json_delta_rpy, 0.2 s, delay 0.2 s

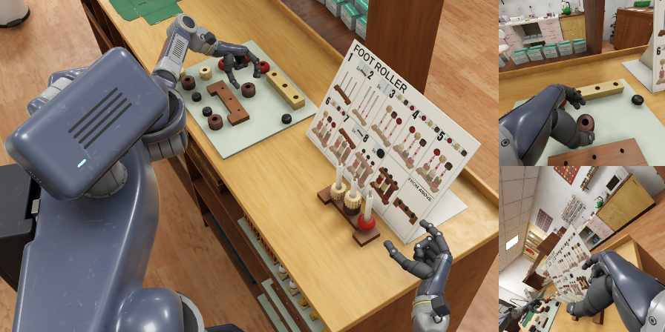R 533 29 1022, -36 93 -1, 93 36 0, 50, tips 15 3 124, 15 91 125, 6 44 75, -10 40 66, -21 39 60. L 285 687 917, 23 -44 -87, -89 -46 0, 54, tips 15 -12 124, 24 -81 125, 6 -81 125, -10 -40 66, -22 -39 60. Base. Camera 231 -490 1972, 1 63 -78, 99 -14 -10

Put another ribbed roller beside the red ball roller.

{"left": {"position": {"x": 0.5, "y": -0.4, "z": -11.5}, "grip": 0.38, "thumb": {"thumb_x": 1.0, "thumb_y": -6.6, "thumb_z": -1.0}, "index": {"index_x": 0.0, "index_y": 0.7, "index_z": 0.0}, "middle": {"middle_x": 0.0, "middle_y": 0.8, "middle_z": -1.0}, "ring": {"ring_x": 0.1, "ring_y": 0.0, "ring_z": -1.0}, "little": {"little_x": 0.8, "little_y": 0.0, "little_z": -1.1}}}
